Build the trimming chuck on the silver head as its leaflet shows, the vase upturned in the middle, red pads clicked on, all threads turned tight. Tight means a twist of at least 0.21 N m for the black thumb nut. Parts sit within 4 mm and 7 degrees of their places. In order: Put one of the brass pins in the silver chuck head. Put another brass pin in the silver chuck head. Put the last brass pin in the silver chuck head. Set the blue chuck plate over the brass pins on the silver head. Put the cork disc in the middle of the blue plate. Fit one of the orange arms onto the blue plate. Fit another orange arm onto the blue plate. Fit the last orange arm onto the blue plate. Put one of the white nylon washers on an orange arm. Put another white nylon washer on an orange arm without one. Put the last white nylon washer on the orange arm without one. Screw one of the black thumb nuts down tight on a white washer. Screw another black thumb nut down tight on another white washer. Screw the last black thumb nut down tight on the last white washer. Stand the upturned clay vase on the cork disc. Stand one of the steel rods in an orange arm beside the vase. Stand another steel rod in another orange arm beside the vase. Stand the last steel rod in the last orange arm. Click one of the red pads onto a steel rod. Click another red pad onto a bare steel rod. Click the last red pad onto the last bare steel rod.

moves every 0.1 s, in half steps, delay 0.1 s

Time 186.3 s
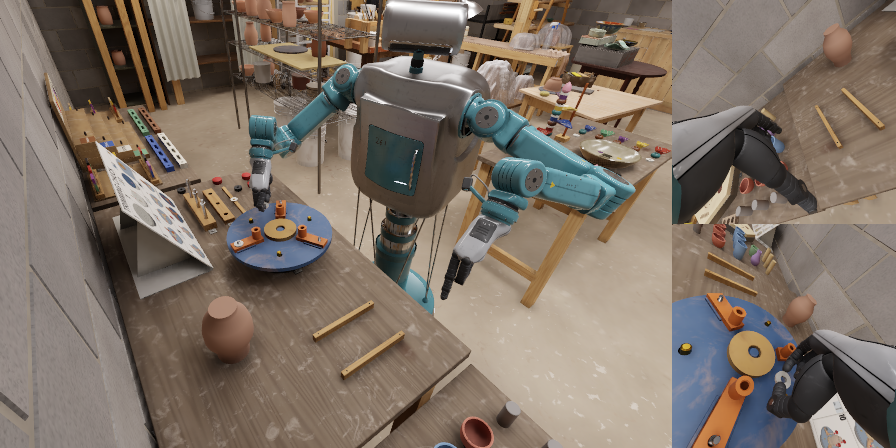C538 R454643449500600500486500401010t517528607i518563608m506544568e457633534 L561625368500600500565500576072t515512623i516394624m506456574e644597408

R597494442500520500500
R595494443500520500500t500503498m500500498
R594494444500520500500
R592496445500520500500e531486430
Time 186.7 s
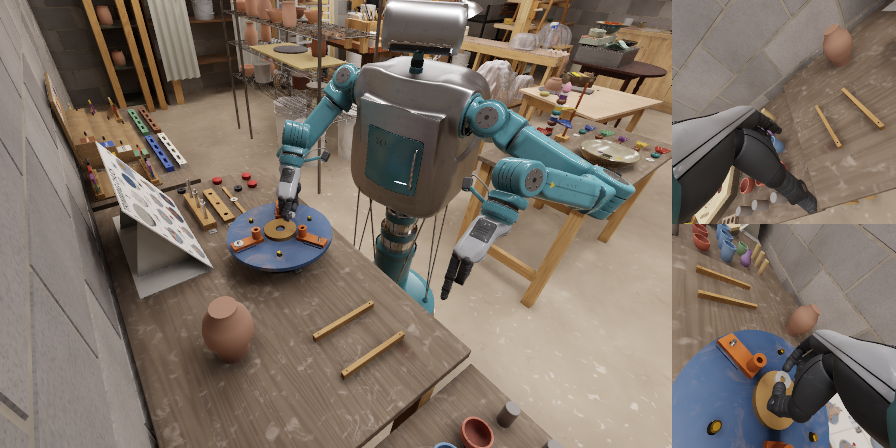C538 R474642437500600500471500404010t517529607i518563608m506544565e466635518 L561625368500600500565500576072t515512623i516394624m506456574e644597408

R583500450500518500500e510470441
R566504461500514500500e498466456
R543508474499508498500e495474471
R520508487499504498500e493484488
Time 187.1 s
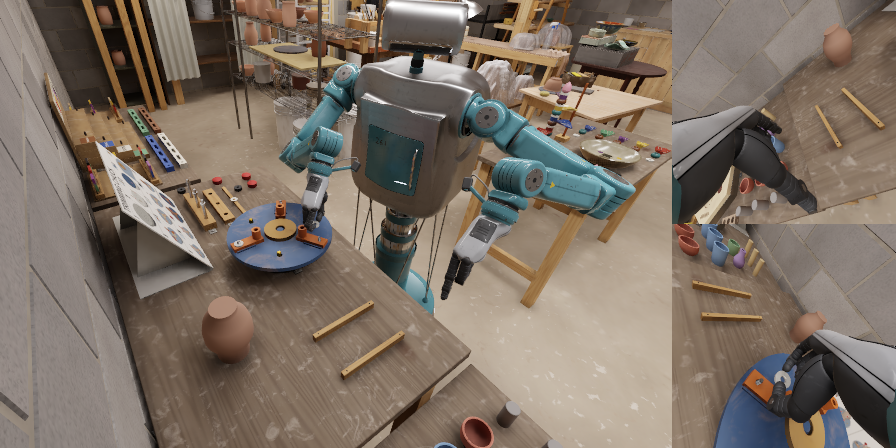C538 R489642428500600500461500408010t517529607i518563608m506544565e467629508 L562625368500600500565500576072t515512623i516394624m506456574e644597408

R509506495e492490496
R504504499t500502498e492490499
R502504499t500501498i501496498m500500501e490490500
Re490488500
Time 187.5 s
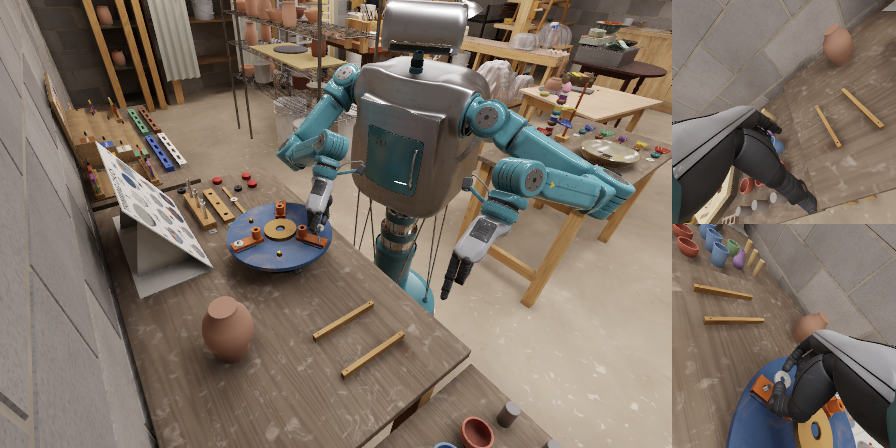C538 R490643428500600500461500408010t517528607i518563608m506544565e465627507 L561625368500600500565500576072t515512623i516394624m506456574e644597408

Rt499501499m500500502
hold
hold
R500500500500502500500
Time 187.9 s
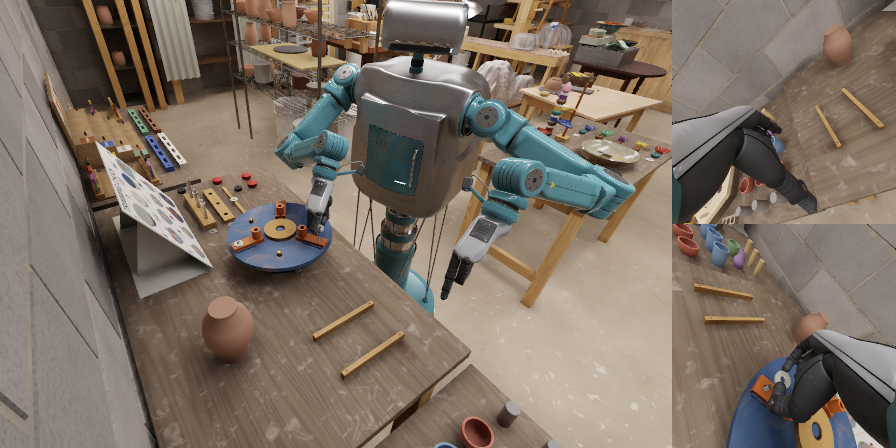C538 R490644428500600500461500408010t517528607i518563608m506544567e465626507 L562625368500600500565500576072t515512623i516394624m506456574e644597408

hold
hold
hold
R502502499e492492499
R500504500e487488500
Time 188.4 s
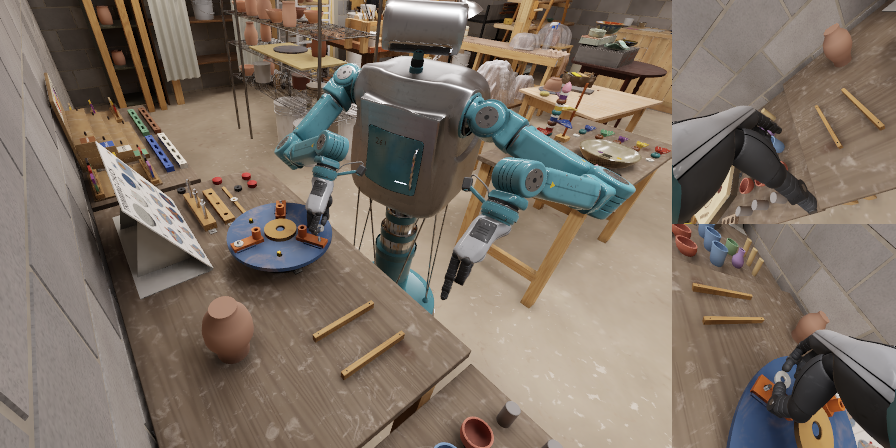C538 R490644428500600500460500408010t517528607i518563608m506544567e464625507 L561625368500600500565500576072t515512623i516394624m506456574e644597408

R498508501e487490503
R501510502e491492505
R500510500e494496505
R500510500
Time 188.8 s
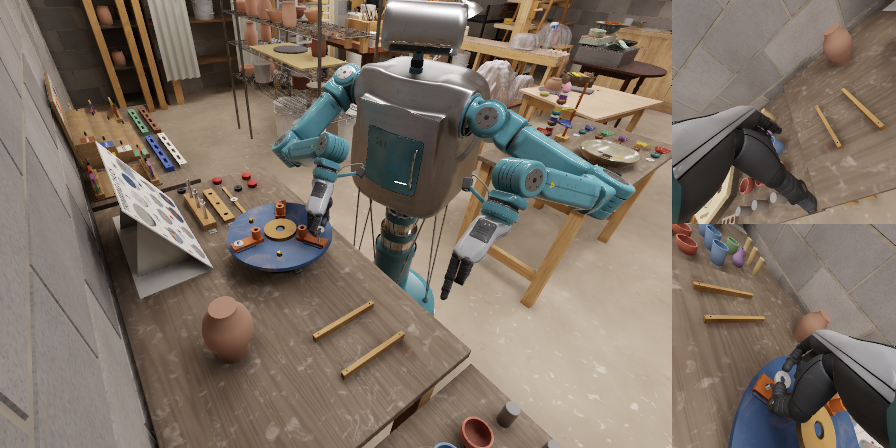C538 R490645428500600500460500408010t517528607i518563608m506544567e462623508 L561625368500600500565500576072t515512623i516394624m506456574e644597408

R500512500
R500512500
R500510500
R500510500
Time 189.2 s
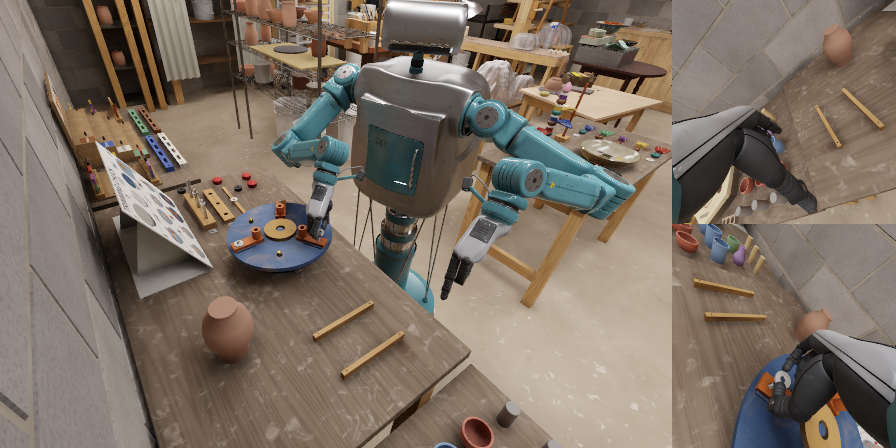C538 R490648428500600500460500408010t517528607i518563608m506544567e462624508 L561625368500600500565500576072t515512623i516394624m506456574e644597408

R500512500
R500512503
R500510503
R500510500
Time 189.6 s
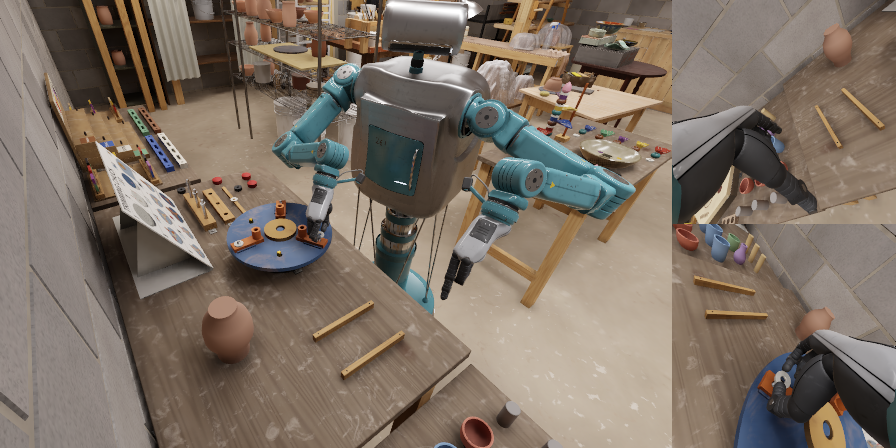C538 R490650428500600500460500408010t517528607i518563608m506544567e463625509 L561625368500600500565500576072t515512623i516394624m506456574e644597408

R500512500
R500512500
R500510500
R500510500
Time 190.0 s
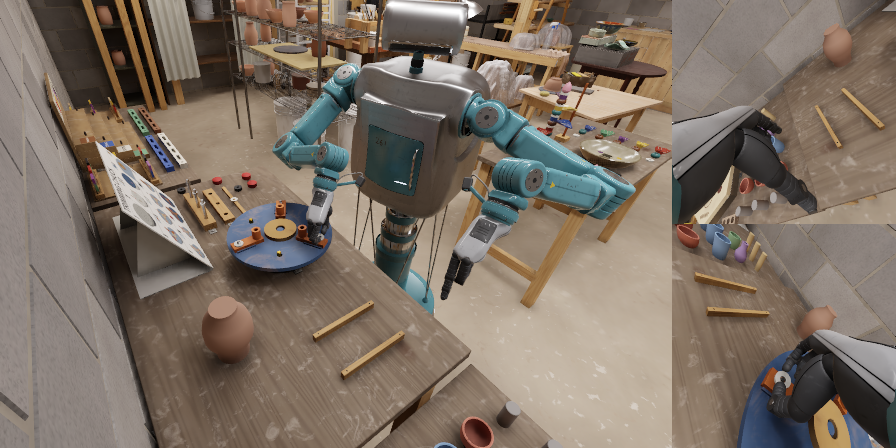C538 R490652428500600500460500408010t517528607i518563608m506544567e463626510 L561625368500600500565500576072t515512623i516394624m506456574e644597408

R500510500
hold
R500502500
hold
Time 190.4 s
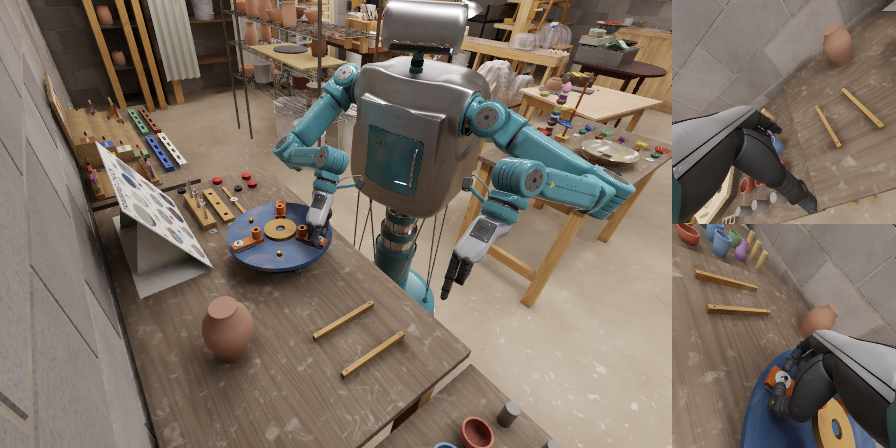C538 R490654428500600500460500408010t517528607i518563608m506544567e463627511 L561625368500600500565500576072t515512623i516394624m506456574e644597408

hold
Rt500501499i500498499
Rt500501500i500499500
Rt500499500i500501500
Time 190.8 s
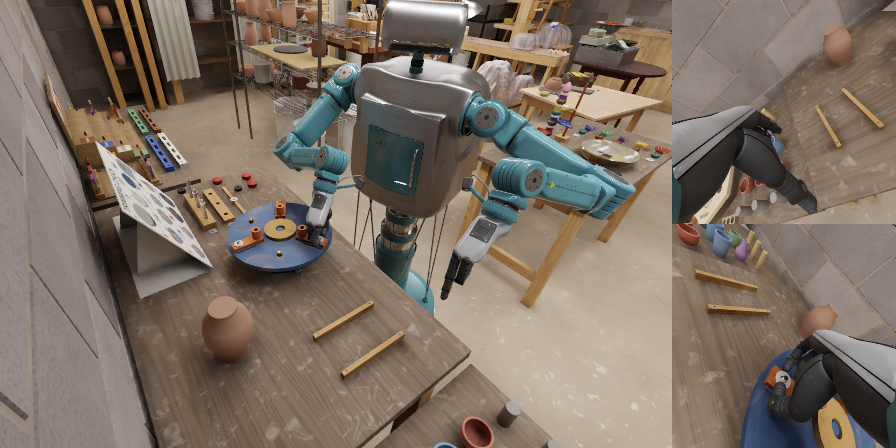C538 R490654428500600500460500408010t517528607i518563608m506544567e463627511 L561625368500600500565500576072t515512623i516394624m506456574e644597408

Rt500498500i500502500
Rt500496501i500503500
Rt499493500i499508500m500500503
Rt500494500i499508499m500500505
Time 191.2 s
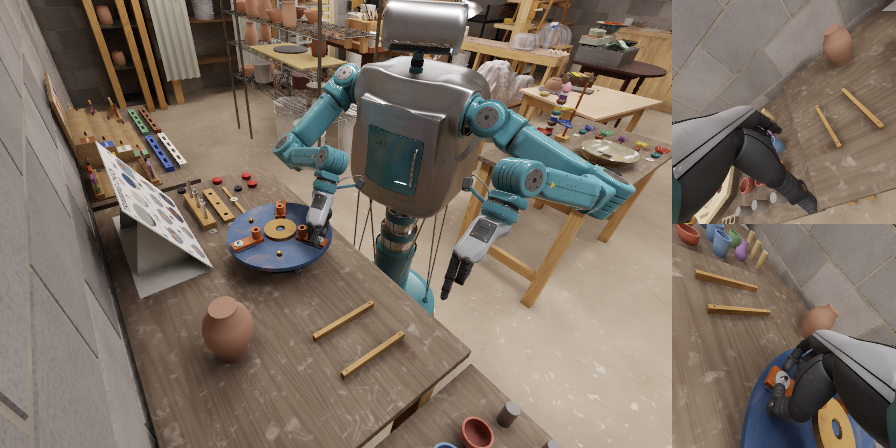C538 R490654428500600500460500408016t517524607i518567608m506544568e463627511 L561625368500600500565500576072t515512623i516394624m506456574e644597408

Rt500497499i499506499m500500505
Rm500500504
hold
hold
Rm500500501
